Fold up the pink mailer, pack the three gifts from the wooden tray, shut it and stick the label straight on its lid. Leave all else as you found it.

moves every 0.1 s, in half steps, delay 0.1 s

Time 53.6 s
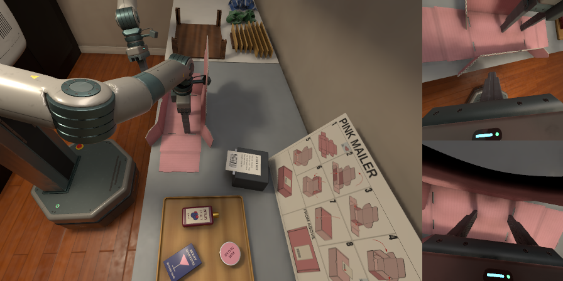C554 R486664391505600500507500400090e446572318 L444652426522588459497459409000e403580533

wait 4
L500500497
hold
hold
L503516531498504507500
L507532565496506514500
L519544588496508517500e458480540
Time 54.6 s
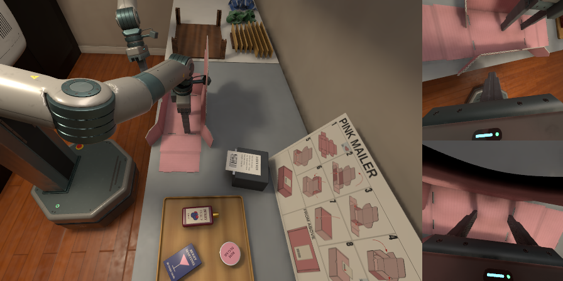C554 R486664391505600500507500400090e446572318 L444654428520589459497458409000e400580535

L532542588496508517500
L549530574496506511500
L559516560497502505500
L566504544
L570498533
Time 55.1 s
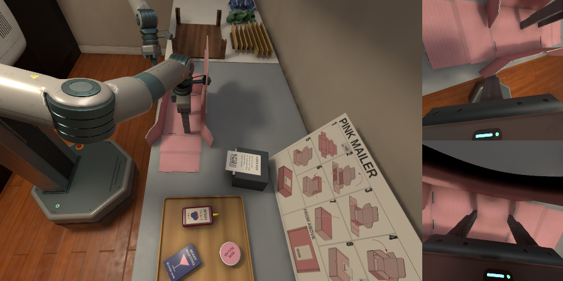C554 R486664391505600500507500400090e446572318 L452660443510589455497455411000e396577539

L572496518498500501500
L572496502498500504500
L572496484499500508500
L570498465500500513500
L562498446502500514500e576504426
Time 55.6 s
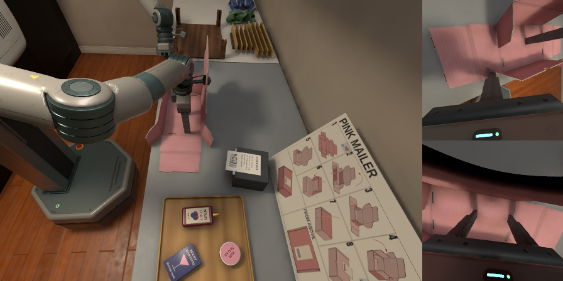C554 R486664391505600500507500400090e446572318 L466660446508588454498454411000e404578533

L549500430501498517500e575502421
L530500427501498517500
L515502427501498517500
L499502430500500516500
L483500430499500514500
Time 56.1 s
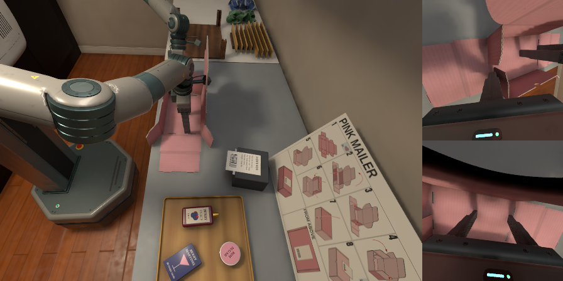C554 R486664391505600500507500400090e446572318 L474660433497589454504455411000e416579519

L466500435501500510500
L452502443
L459502461
L482498479499500498500
L525484487498500486500
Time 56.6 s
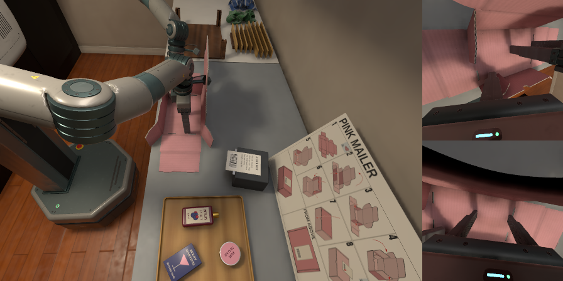C554 R486664391505600500507500400090e446572318 L467661422492589455507455411000e419580515

R495512497500498497491 L562464490500500472500e510476494
R486490499501486492500 L570428499507500465500
R476464499503472485488 L554398512517500467500
R466438503503462479500 L531384537524498472500
R463418505504456476497 L512390561526498478500
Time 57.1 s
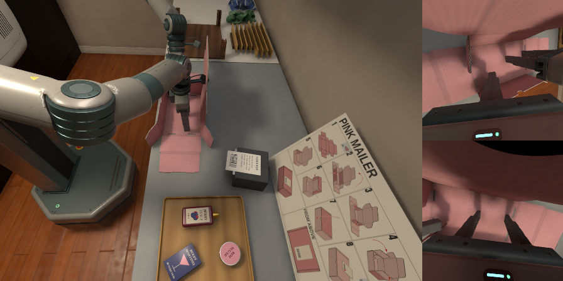C554 R485663391508600501512500401071e446571315 L477652422506590457500457410000e420574515

R461422507501454483500 L500424594525496487500
R464432507501452492497e498454473 L494464620523496496500e468454545
R465442505500450500500 L492504634521496503500e466476544
R465446505498450504497 L495530637522498508500e468486540
R463448505497450505500 L496552629525498511500
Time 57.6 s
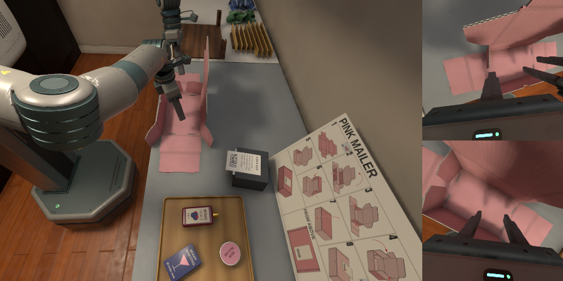C554 R478648392517598508546499411062e445560307 L478639442514596474499474403000e414560526

R460452505497448505500 L498568622529498512500
R457458505498448504500 L501578619530498514500
R456468503498448504496e498482491 L501582617530498514500
R456478503500450503500e498488488 L500586618528498515500
R457486505500450500500e498492491 L500582609527498514500
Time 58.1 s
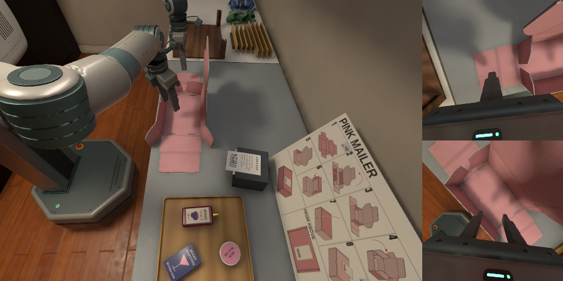C554 R470640393511599511574499433058e444555304 L478653467506600492501492400000e413564527

R454494505502450499500e497496490 L500570581521498509500
R454502505500448497496 L500552544
R459508503502448496500 L499530517
R464516504502448496495 L497512503503500500500
R474530503502450496500
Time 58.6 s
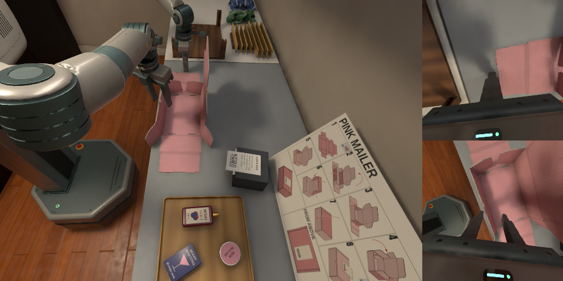C554 R462639394508599515593498463049e444555302 L478665480500600503502503400000e414567525

R483542504500450497495
R492554506499450496500
R498560507499452496496
R503550503500464494500
R507536502500480497460
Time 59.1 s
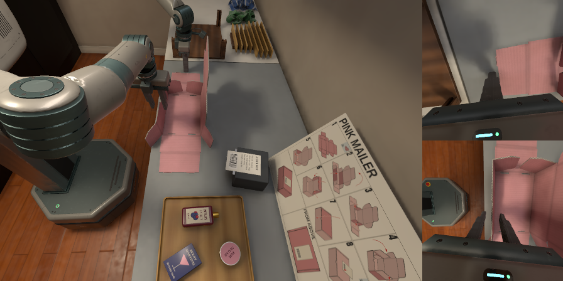C554 R459649396505598517600495496040e444561303 L478665480500600503502503400000e414567525

R507518499
R507508499
hold
hold
R502514499
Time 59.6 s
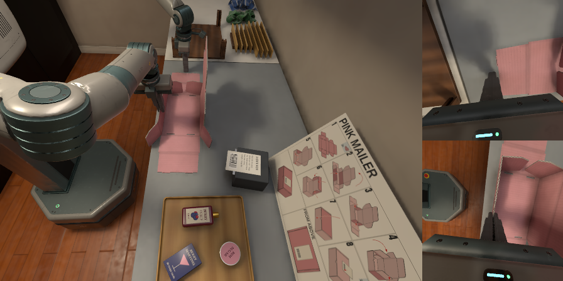C554 R460651396505598517600495502003e444563303 L478665480500600503502503400000e414567525

R502518499
R502520499
hold
hold
L495502491
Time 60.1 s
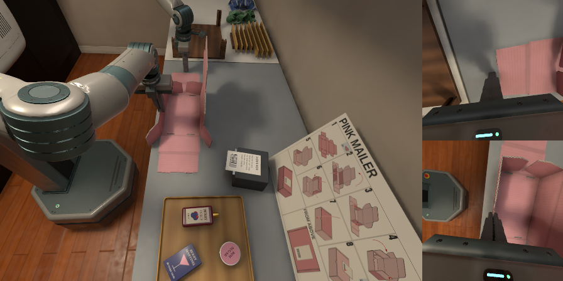C554 R461651396505598517600495502003e444563303 L478665480501600503502503400000e414567525

L491500484
L491500476
L492500472
L496500477
L498498486
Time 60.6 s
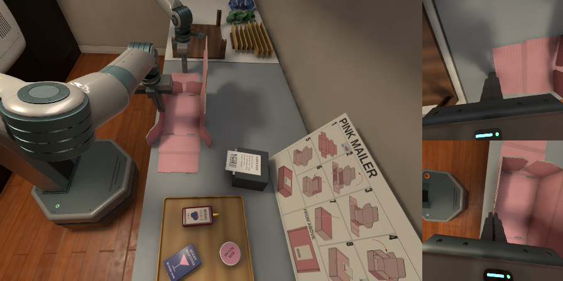C554 R461651396504598517600495502003e444563303 L477665477500600504503504400000e415567524

L498490486
L498478486493502501500
L499456483482502500500
L498438476470502499500
L499426464460500499500
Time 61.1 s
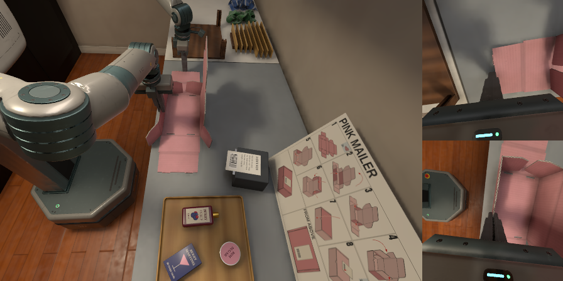C554 R461651396504598517600495502003e444563303 L477660477500600498502498400000e412566527

L498422454452500499500
L500436440451502497500
L499452433452502493500e468512530
Re502506506 L501468429458502488500e474516522
L501478429466502487500
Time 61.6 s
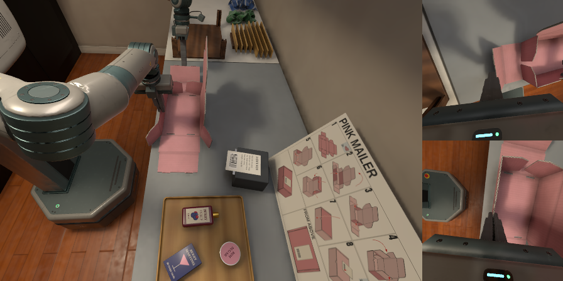C554 R461651396505598517600495502003e444563303 L477648467504595469501469405000e405566534

L499488446477502491500
L501490467
hold
hold
hold
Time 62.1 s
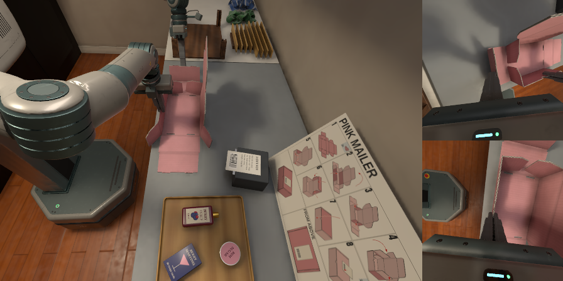C554 R461651396504598517600495502003e444562303 L477647460507591460499460409000e404568535

hold
L500480469492500494500
L501464439485500489524
L503462419482502484500
L504474418485502482540
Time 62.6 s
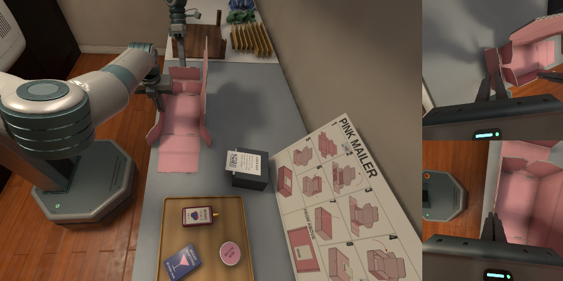C554 R461651396504598517600495502003e444562303 L477643453512588454496455411024e403568535

L505492422489502483500
L505506428494502487526e519510482
R502520499500500503500 L505514431
R503520500500500506500 L502518433499500496506
L493518433500500497500
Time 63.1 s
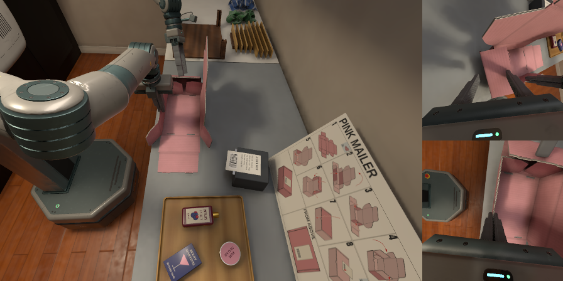C554 R461651396503598517600497502003e444562304 L479643439519585450492451413084e407570532

R502520499500500503500 L485518432502500499482
L487516443511498501500
L491514458524496501478
L498518473537492500500
L501524483544492500500e565466425
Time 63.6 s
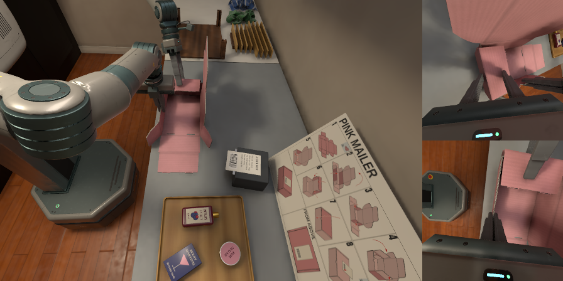C554 R461651396501598517600498502003e444562304 L477646429520589459493460409054e414570524

L504534492550490500500e567468415
L504544499551490499495e565478409
L501556504552488493500e558494410
L494564505545488486493e547508419
L490548513532490476500
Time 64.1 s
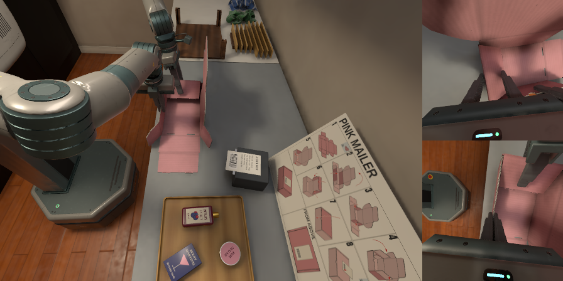C554 R461651396501598517600498502003e444562304 L477655429524597493500493400043e426565508

R500520500 L484526516517494470482
L487504524505498472500
L484496521500500479490
L487496519499500490490
L492498515499502496490
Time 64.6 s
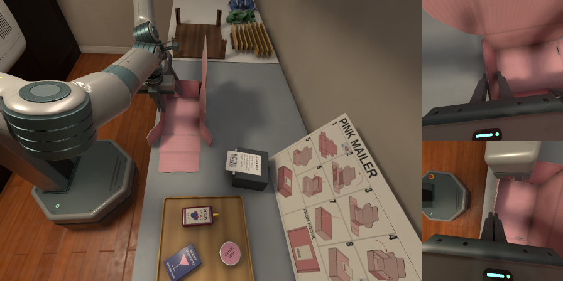C554 R461651396501598518600499504003e444562304 L475657432540592501502500400025e426568508

L495512509500502500490
L495526507501502502490
L495538507501500502490
L494546505503500503491
hold
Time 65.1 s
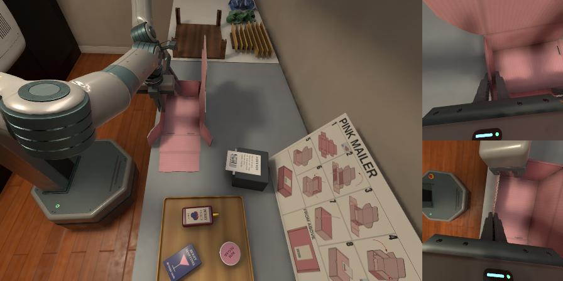C554 R461651396501598518600498504003e444563304 L475658433543590501503499400015e425570510

L494542502
hold
L496524501500504506495
hold
L496516498498502504504
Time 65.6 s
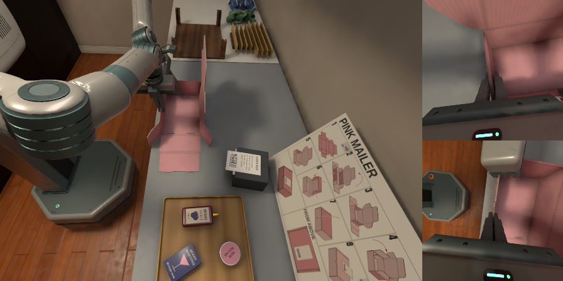C554 R461651396501598518600499504003e444563304 L475662434542591501503500400012e425572509

L496514498500502503500
hold
hold
hold
hold
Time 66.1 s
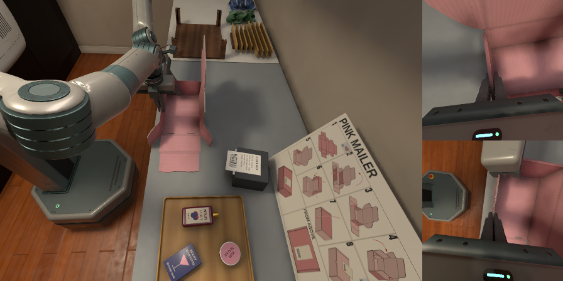C554 R461651396501598518600499504003e444563304 L475662434542591501503500400010e425572509

hold
hold
hold
hold
hold
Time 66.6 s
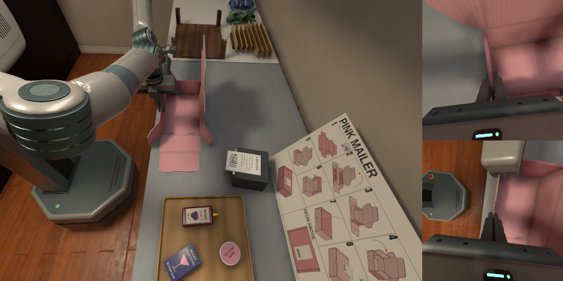C554 R461651396501598518600499504003e444563304 L475662434542591502503500400009e425572509

R500500500500500500500
hold
hold
hold
R499498498500500500500
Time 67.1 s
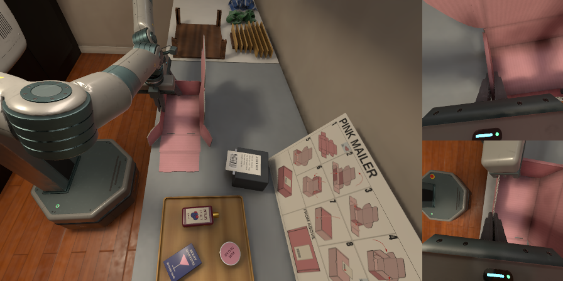C554 R461651396500598518600499504003e444563304 L475663434542591502503501400009e425572509

hold
hold
hold
R497498500500500500523
hold
hold
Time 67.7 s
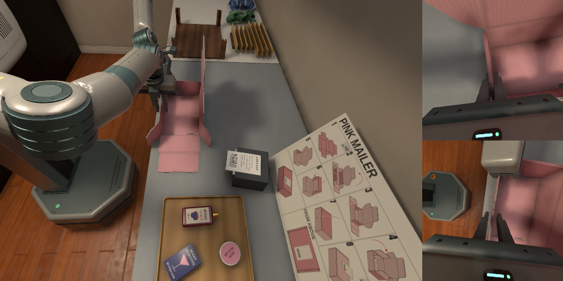C554 R461651396499598518600500504026e444563304 L475663434542591501503500400009e425572509

R497488497502512496500
R495470491503528495500
R495448488506540498500
R498434488507546499500
R505438493510548502500
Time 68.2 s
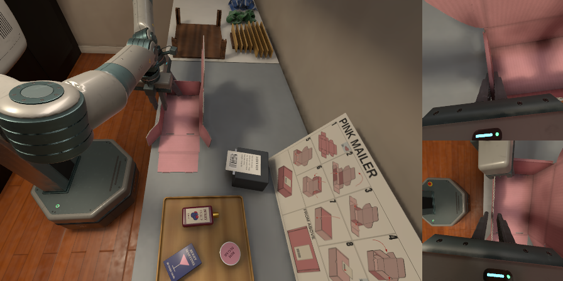C554 R460645395504598520599498486026e443559300 L475663434542591501502500400009e425572509

R512456498511548504497
R521472503512548505500
R528484508515546506495e495504488
R532490510515546506500
R536492512515546506500
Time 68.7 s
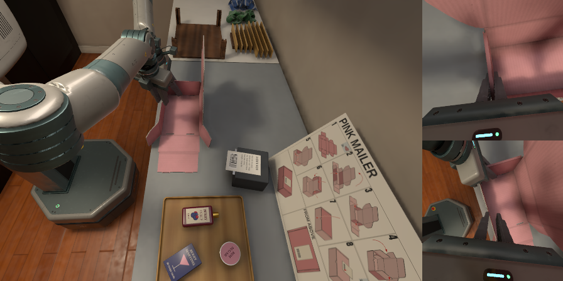C554 R465639395509596526589504455021e441558296 L475663434542591501502500400009e425572509

R537494510515546506500
R537496510515546506496
R536496512515546506500
R534496513515546506500
R534496516515546506500
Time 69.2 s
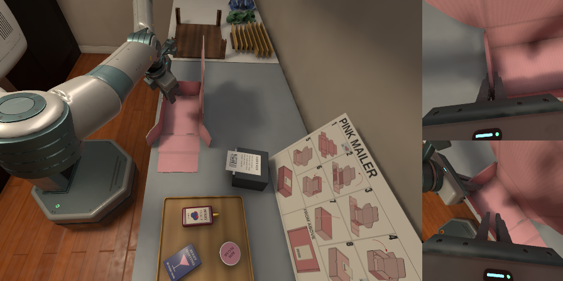C554 R472638398514594532571513430017e441561295 L475663434542591501502500400009e425572509

R532496520515546506497
R530498530515546508500
R529500541513544513500e512516537
R527502551513544515500e516514547
R525502558511544517497
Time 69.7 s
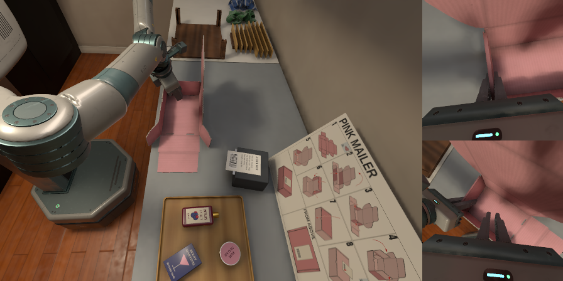C554 R479638404518592536544525414014e442564300 L475663434542591501502500400009e425572509

R523504559511544517500
R523504562514544517497
R521504571513538515500
R518502587512530511495
R514506601511518507500
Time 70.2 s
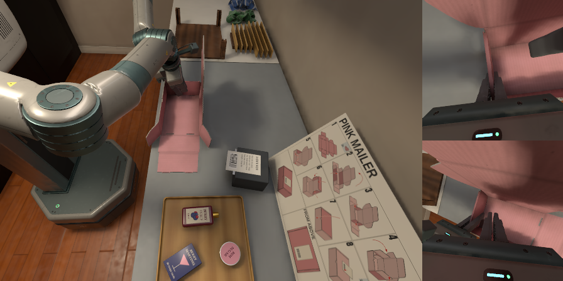C554 R483639418517591538516536408000e445568312 L475663434542591501502500400009e425572509

R509518607e512526592
R506526589506502500500e507524577
R502526556504500499500
R501524523
R500522506
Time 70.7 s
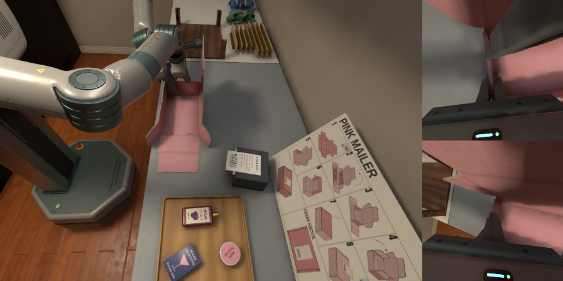C554 R485643433517590541512539409000e447572324 L475663434542591501502500400009e425572509

R499520498
R499526496 L497506497498502501510
R499528496 L497506497498502501503
hold
R499530496
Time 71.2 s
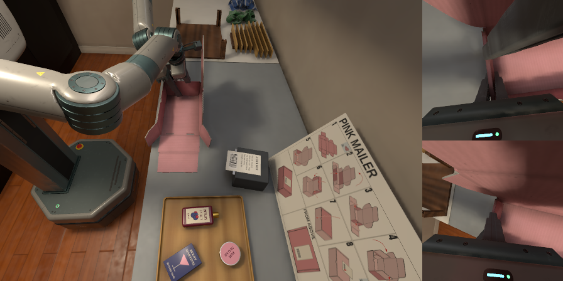C554 R485643433518589543512541410000e447574324 L475663433541591501502500400012e425572509

R499534496
R499536496
hold
hold
hold
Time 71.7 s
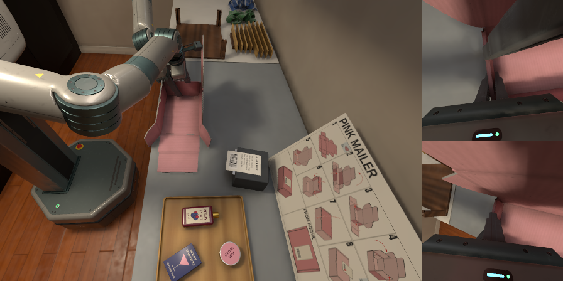C554 R485644433518588544512542410000e447574324 L475663433542591501502500400012e425572509

hold
hold
L500504503500500503496
hold
hold
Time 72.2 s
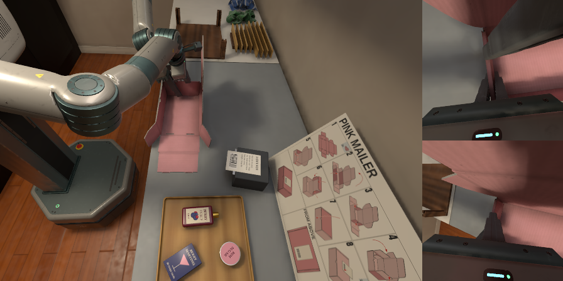C554 R485644433518588544512542410000e447574324 L475663433541591501502500400012e425572509

hold
L500504500
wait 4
R499538496494502500500
R500544494
R500546494
R500546494493502501500
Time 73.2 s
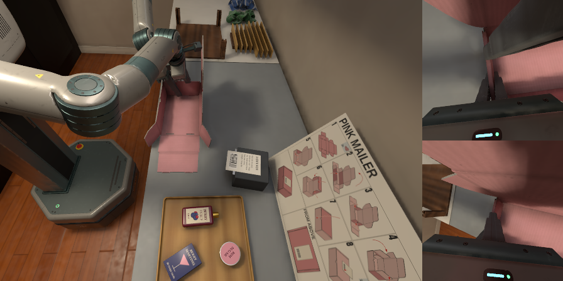C554 R485644433518588544512542410000e446575324 L475663433541591501502500400010e424572509

hold
R500546494493502501500
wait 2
R502534496
R500524497
R500514497
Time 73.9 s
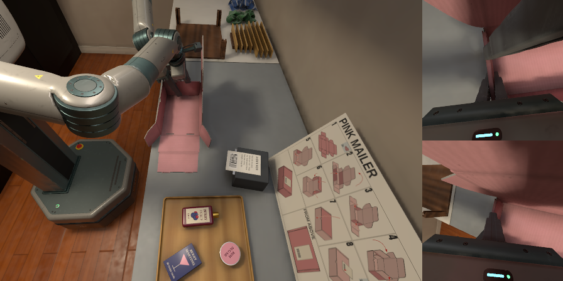C554 R485644433518588544511543410000e446575324 L475663433541591501502500400010e425572509

R500506500 L500504500500500500495
R500504500 L500502500
R500504500 L499500498500500500495
L499500498501500502495
hold
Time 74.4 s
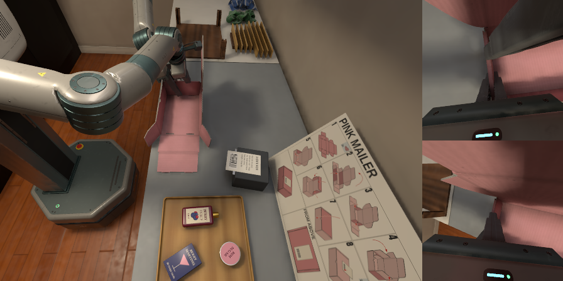C554 R485644433517589541511540409000e447574325 L475663433541591501503500400009e424572510

hold
L499500498500502500500
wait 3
R499510498
R499516498
R500524497
R499530496
